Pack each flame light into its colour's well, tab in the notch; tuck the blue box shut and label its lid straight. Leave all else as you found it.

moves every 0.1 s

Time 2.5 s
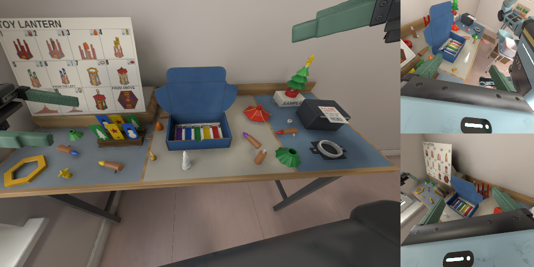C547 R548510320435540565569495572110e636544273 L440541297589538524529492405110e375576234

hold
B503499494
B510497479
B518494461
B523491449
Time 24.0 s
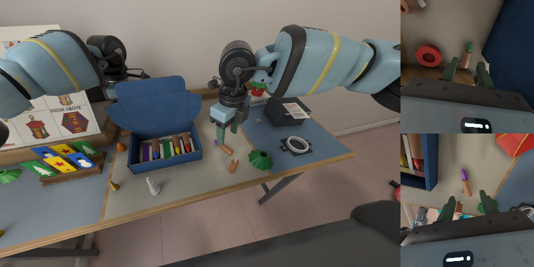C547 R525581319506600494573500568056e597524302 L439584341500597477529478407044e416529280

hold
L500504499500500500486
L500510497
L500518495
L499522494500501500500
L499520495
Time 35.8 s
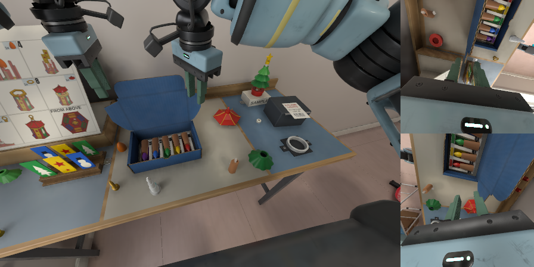C547 R502551332499600507441494580031e574515304 L442547327501600500525500403030e399510266

R504484531494535500500e483489497
R494489524495527500500
R490494515497518500500
R492497508499509499500
R496499503500503499500
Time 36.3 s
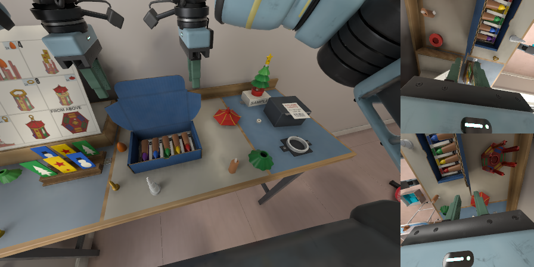C547 R500547342500600500475500597031e564512303 L442547327501600500525500403030e399510266

R498500501500501500500
hold
R500500500
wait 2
R501500502 L501500502 B498500501
R502500504 L502500505 B496500502
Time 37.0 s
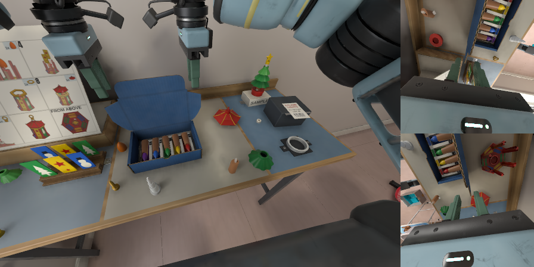C547 R500547342500600500475500597031e563512303 L443547328501600500525500403030e400510266

R503500506500501500500 L503500507500501501500 B494501504
R504500508 L504499510 B492501505
R505500511500501500500 L504500513500501500500 B490501506
R506500513500502500500 L506500515500502500500 B488501507
R507500513 L507499516501502500500 B486502508
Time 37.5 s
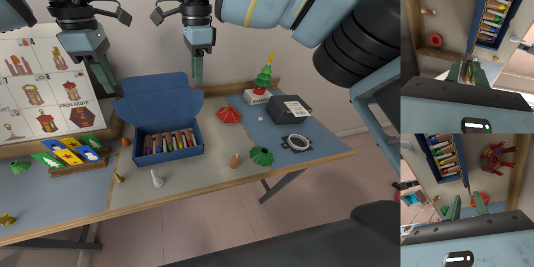C547 R502547347500600500478500597031e562512303 L445547334500600499523499403030e406510270

R507500514501501500500 L507499517 B485502508
R507499514501501500500 L506500518500501500500 B485501508
R508500515500502500500 L507500518500502500500 B486501508
R508501515500502500500 L508500518500502500500 B486501508
R507500514 L507500517 B487502508
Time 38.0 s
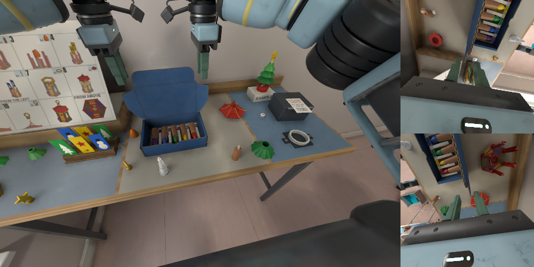C547 R507547355500600500480500598031e559513303 L449547344500600499520499402030e418511276

R506499512500501500500 L506500515501501500500 B488502507
R505500511 L505500513501502500500 B489501506
R504501509500501500500 L504500510 B491500505
R504500507 L504500507 B494500504
R502500504 L502500505 B496501502
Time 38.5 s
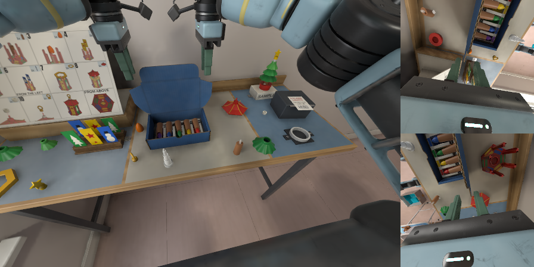C547 R509547361500600500482500598031e556514303 L451547350500600500518500402030e428512279

R500501502
hold
hold
L501500501
hold
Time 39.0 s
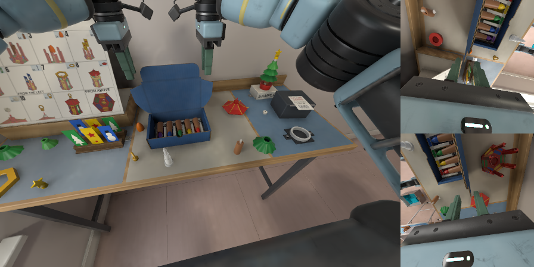C547 R510547361500600500482500598031e556514303 L452547351500600500518500402030e429512279

hold
hold
R501506501500500500492 L500504500500500500492
R501513501 L500508500
R501521502500501500500 L500514501
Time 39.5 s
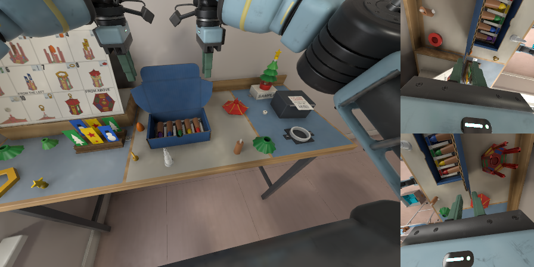C547 R510551361500600500482500598023e557515304 L452549351500600500518500402022e429513280

R502525502 L500519501
R502522502 L500521501500501500500
R501515501500501500478 L500519501
R500507501 L500515500
L500510500
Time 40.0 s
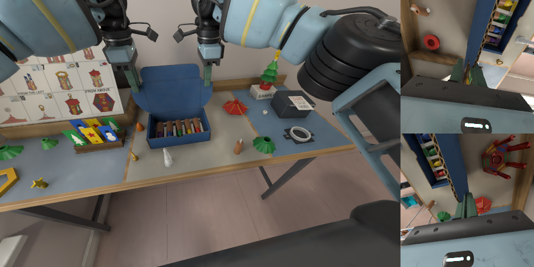C547 R511559362500600500484500599002e561520306 L452559351500600500517500401022e424517280

L500505500
hold
hold
L500500500500500500478
hold
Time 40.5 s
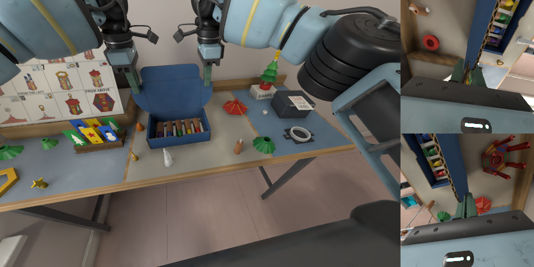C547 R510559362500600500484500599002e561520306 L452560351500600500517500401012e424518280

hold
hold
hold
hold
R500501498499507500500 L500500499500492500500
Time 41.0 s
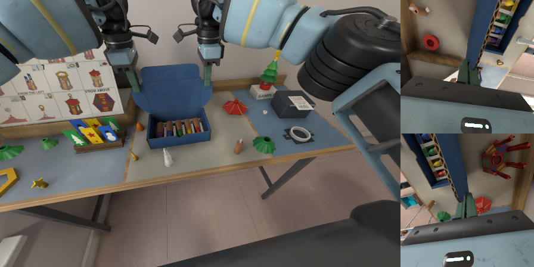C547 R510559362500600500485500599002e561520306 L452560351500600500519500402002e424518280

R500501496499517500500 L501500498500483500500
R500501494500529500500 L502500496500471500500
R499501493500538500500 L504500494500462500500
R498501492499543500500 L505500494500458500500
R497501493499544500500 L506500494501456500500
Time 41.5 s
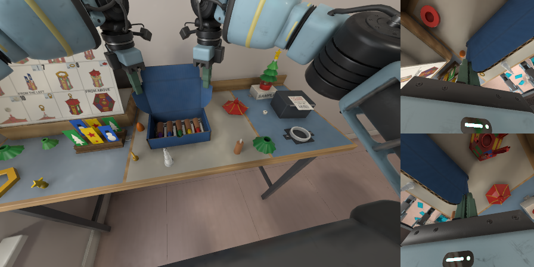C547 R510559359500600501547500588002e564519306 L453560348500600500574500432002e422517280

R495501494499544500500 L507500496501455500500
R495501494499544499500 L507500497501456500500
R494501495499544499500 L508500499501456500500
R494501496500543500500 L508501499502457500500e501494498
R495503493505536502500 L507502496508465500500e487489493
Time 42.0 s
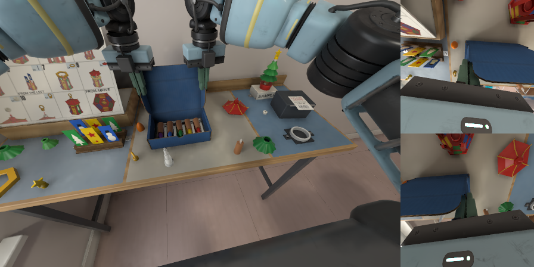C547 R507559356500600503596500526002e564518305 L457560346500600501600500508002e422515279

R498505488511526504500 L506504491514474501500e473488487
R501507485515514504500e535491496 L505507487518486502500
R503509484517505504500 L503509486520495503500
R504510483519502504500 L502511485521499504500
R504514482522501504500 L502514484524500505500
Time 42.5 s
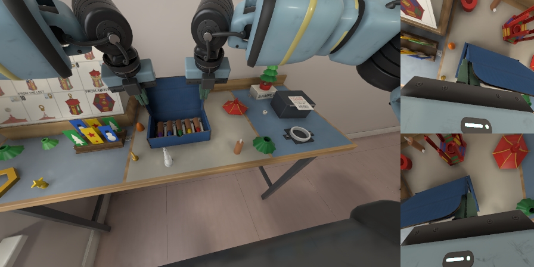C547 R507563348494592538600503508002e582514303 L460563338494593537597496525002e406509270

R505517481524500504500 L502517482526500506500
R505519481525500504500 L501520482527500506500
R504521483526500504500 L501522484527500506500
R504520487524498502500 L500521487524502507500
R504517490519496500500 L499518491519503508500
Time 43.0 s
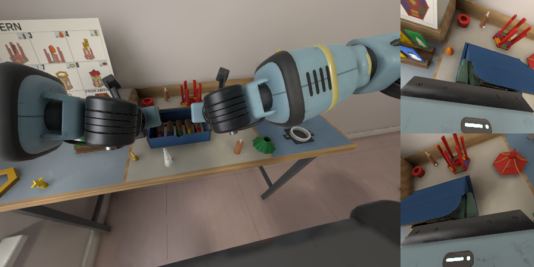C547 R509573339487562577599503514002e590517302 L461573329488563577598496519002e399511266

R503512494514496498500e495507503 L498513494513503508500
R502508497508497498513 L498509497508502507500
R501504499503498498500 L498505499504501504500
hold
R500500500500500500500
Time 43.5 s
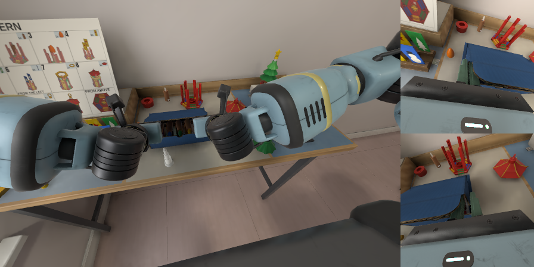C547 R510576337486553584598498518015e588519303 L461576328486553584599501515002e400514269

R500499499
R502495491
R504489481
R506487478
R509489482e504489495
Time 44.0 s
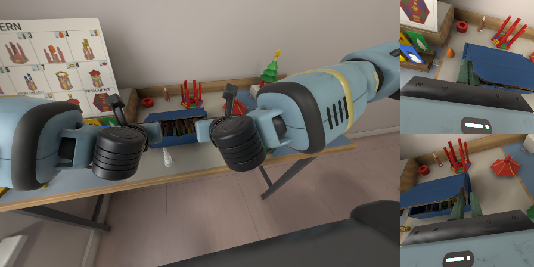C547 R512571329486553584598499518015e589517302 L461576328486553584599501516002e400514269

R519494492
R527496501500500499500
R519491507499495493500
R504484509499490485500
R489475511499483475500e494468489
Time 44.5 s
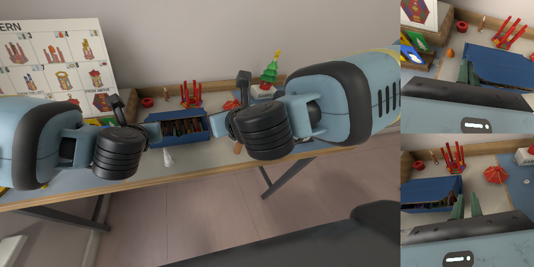C547 R519565331486556581594483528015e599512297 L461576328486553584599502516002e400514269

R479469512498477467500e483460488
R469474505497473464500e474475497
R460484496497471464500e465493508
R463498490497475470500e463501511
R474509486498483480500e472508511
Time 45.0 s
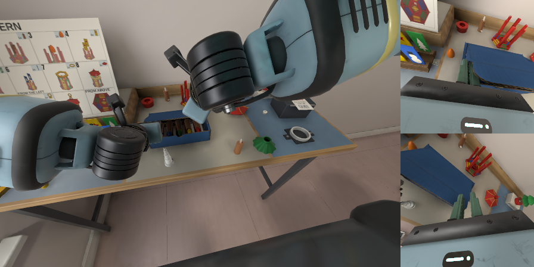C547 R501557330488569571547441566015e585502297 L461576328486553584599501516002e400514269

R486513487499490489500e484511509
R495512492
hold
R499499502
R497496508
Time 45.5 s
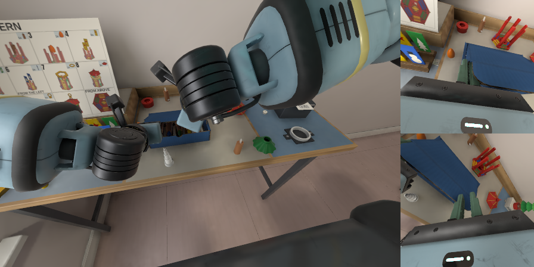C547 R499559328488570570539438568015e580504299 L461576328486552584599501516002e400514269

R495496515
R493502521
R492509525
R493512522
R495510516 L500501501499500500513
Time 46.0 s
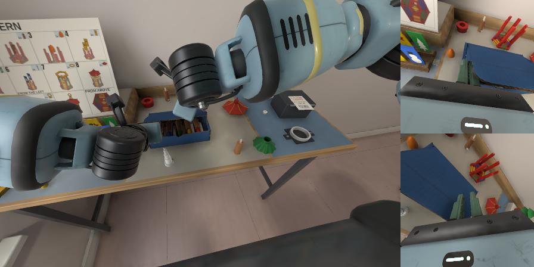C547 R495563339489571570539439569015e577508301 L461576328486553584599501516002e400514269

R497506510
hold
hold
hold
L501496493
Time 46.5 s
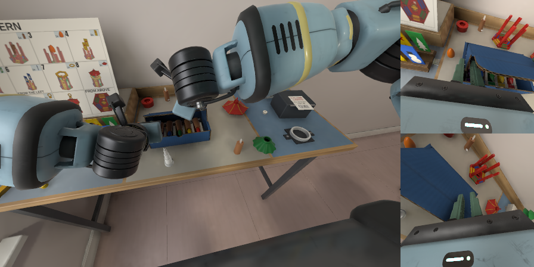C547 R495563341488570570539438568015e577510302 L461576328486553583599502516015e400514269

L503490483e502491497
L503487478e501487495
L500488478
L490493483
L479496489
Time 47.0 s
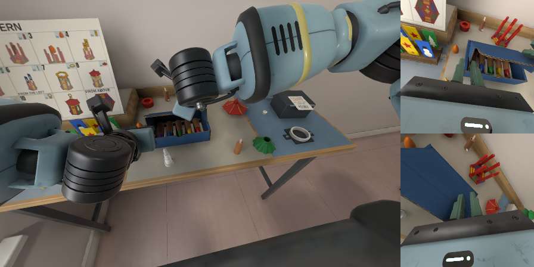C547 R495564341488570570539439568015e576510302 L459571317486553583599502516015e398510265

L479499494
L487500498e490499490
L495500500
hold
L500500500
hold
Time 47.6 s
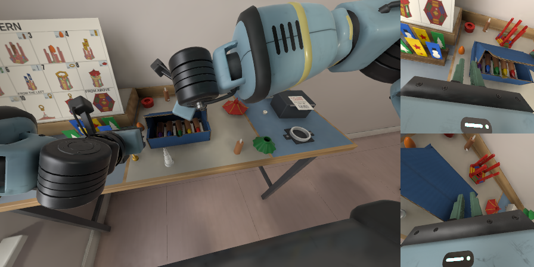C547 R495564341488570570539438568015e577510302 L454571316486553583599502516015e392510260

hold
R500501500 L500500501
R500504498 L498497508496501497500e491506494
R501508496 L495495517491502493500e481511487
R501513493e500502501 L491492528485503489500
R502518491e498505502 L491489537481505486485
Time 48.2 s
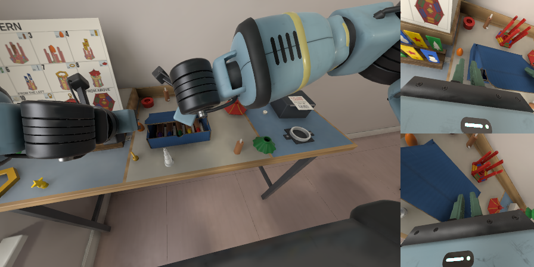C547 R495567339488570570539438568015e576510303 L451568326496568573599492513015e386512256

R502520491e499507503 L497489541480506484500
R502520493499499500500e499508503 L505494542479507484500
R501516495 L518502540479507484500
R501512496 L529510537480506485500
R501507498 L535516533481505486500
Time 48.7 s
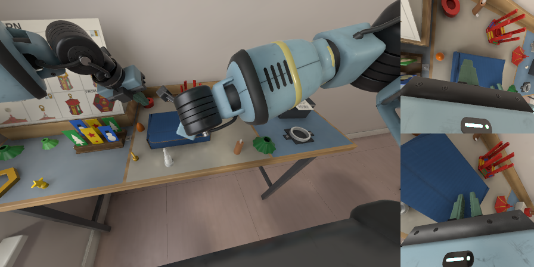C547 R496576335488571570539439569015e576514304 L460569348526587541594467509000e394516264

L538518529483505487500
R500496502 L535516525485504489500
R500492503 L529513522487503491500
R499487504 L526510520489503492500
R498481508 L521508516491502493500
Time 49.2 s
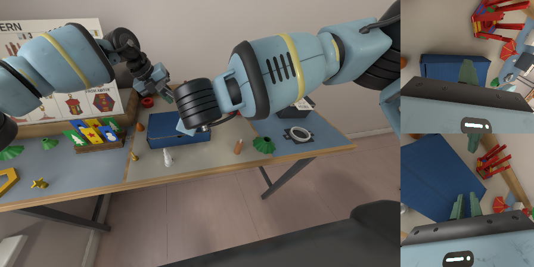C547 R495572337488571569539439569015e576513303 L477576360545588514587453513000e418529281

R497475512 L515506513493501494500
R497476513 L508504508496501497500
R497479513
R496477509502500500500e497488495 L500500501500500500500
R493474502504500501500e495485494
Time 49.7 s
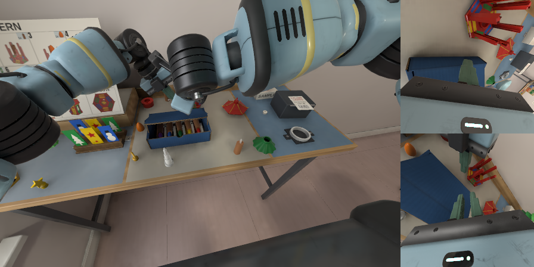C547 R494558342488570571539438568015e576508301 L480578363549587508585450514000e431533284

R492469490506500501500
R493467478508500501500e494487494
R498475469508500501500e498494497
R504484466507500501540e500494497
R507493472506500501540
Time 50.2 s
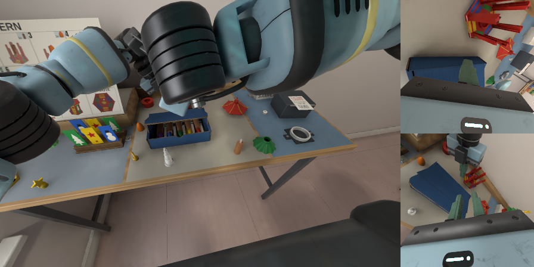C547 R492545328486559579540430559029e575502299 L480577363549587509585450514000e431533285

R507499481503501501540
R504501490501501501536
R502501496
hold
hold
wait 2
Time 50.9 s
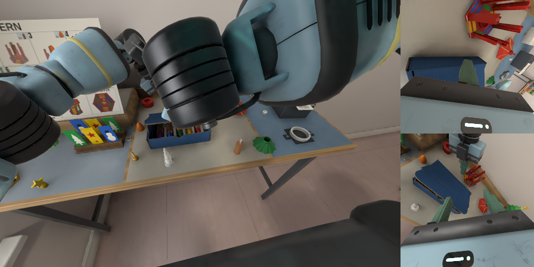C547 R494546324486558581541429558072e575501298 L480578363549587509585450515000e431533285

hold
R498506499 L500504499
R496513499 L500509498
R495519500 L500515497
R495521501 L501519495
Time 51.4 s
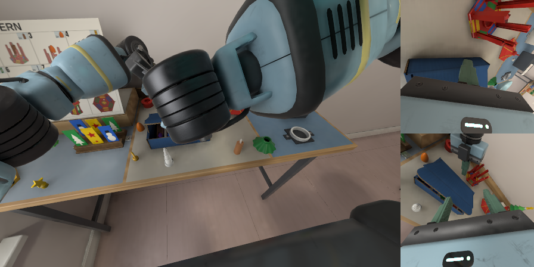C547 R492552324486558581541429557072e573503300 L480582362549587509585450515000e429535284

R496518503 L501519495
R497513505 L501515495
R499511504e496503501 L501509496
R500513500 L501506497
R501515501 L501505497499501500500
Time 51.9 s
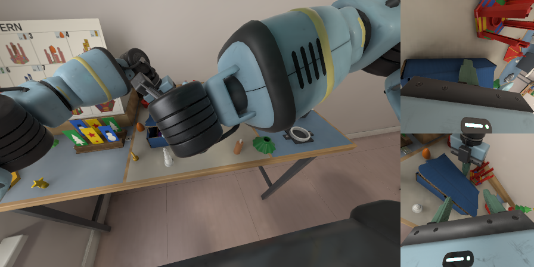C547 R491559325486558580541430558072e570507302 L481587361549586510585450514000e425538284

R500515503499500499500
R499513510497501499500
R498511517494501499500
R498510522493502498500
R498510526493502498500
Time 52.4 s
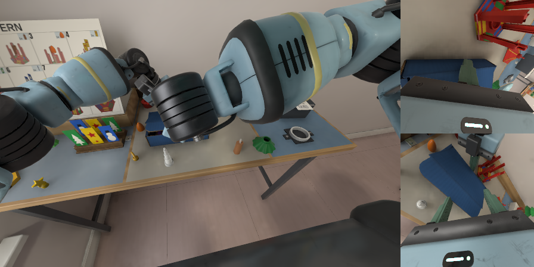C547 R490564327486569571538438568074e571510303 L480587362549586512585450515000e425538284

R498510528494503498500
R498509525495503498500
R499506515496502499500 L502505496
R499502510498501499500
R500501506
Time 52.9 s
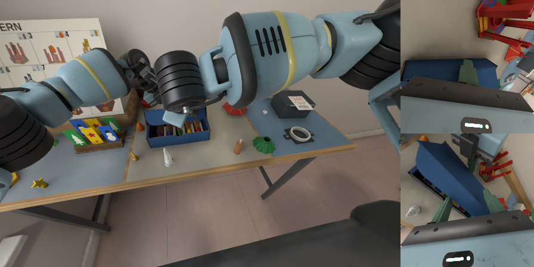C547 R490567335489576564538444574072e572513304 L481588360549587510585450514000e425538284

R500501504500501500500
hold
hold
hold
R500503501500500500487
R499506500
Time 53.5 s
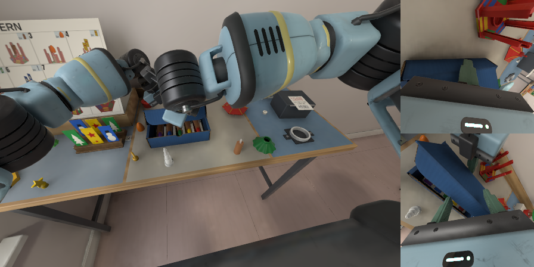C547 R489568335489577563538445574072e572514304 L481588360549587509585450514000e425538284

R498511499500501499500
R498514498499501499500
R499516499497501499500
R500517500496501499500e497506502
R500518501493501499500e497507502
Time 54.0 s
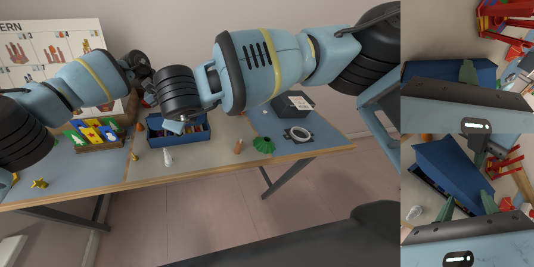C547 R489575334490579560538447576060e569517305 L481589360549587509585450514000e425538284

R500516501490500499500e498508502
R501513499490500499497
R501509495492500499500
R502506492495501499508
R502506491498501500500
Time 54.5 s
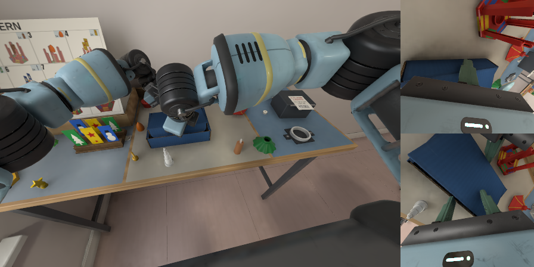C547 R489580331492587548537457583059e569519306 L481588359549587508586450514000e425538284

R501510492
R501514494
R501515496 L500498503
R501515497 L499494505
R500517498 L499488506
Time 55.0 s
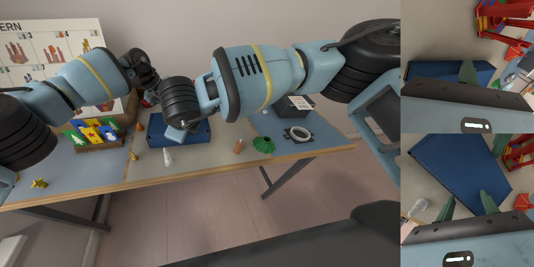C547 R490585329492587549537457582059e569522307 L481587361549587508585450514000e427538284

L498482506
R500500499 L496478498500500499500
R501492498 L494478489500500498500
R508482498500499500500 L488481478501500496500
R517474499501499499500 L485484469501500495500
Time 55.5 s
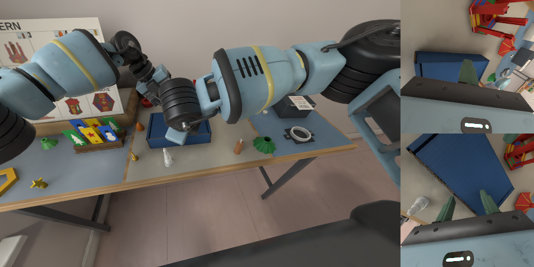C547 R491583328492587549537457583059e571521306 L478576357552585509584447514000e418532281

R530474503502499498500e531482493 L487489472500500495500
R542476507503498498500e542484490 L492493480500500496500
R551481509504498497500e549491488 L496497489
R553485509504497497472e550496485 L498499496
R553490510505497497500e551500482
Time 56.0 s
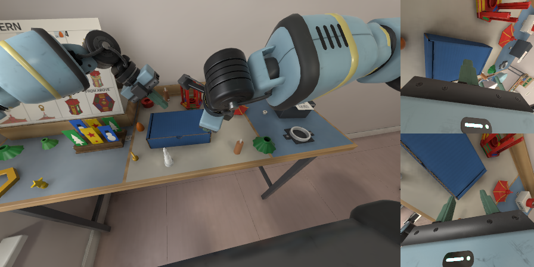C547 R514571331494584553531451581050e594515300 L473572347556582510581443514000e404531275

R554495510506497496500e550503479 L500500499
R554501510505497496500e548509477
R554503510505497497500e547512473
R554505510506497496500
R554504510507497496500
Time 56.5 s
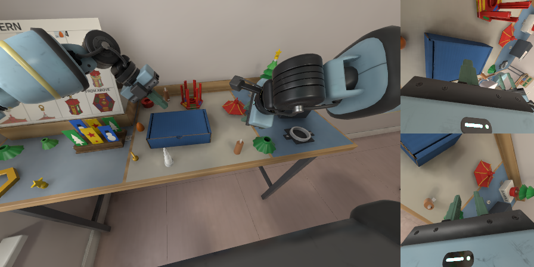C547 R544571336496578562523440577031e621520286 L473572347556582510581443514000e404531275

R554503510508497496500
R554502510508497495500
R554500509508497495500e536520455
R554499508508497496500
R554498507509497496500
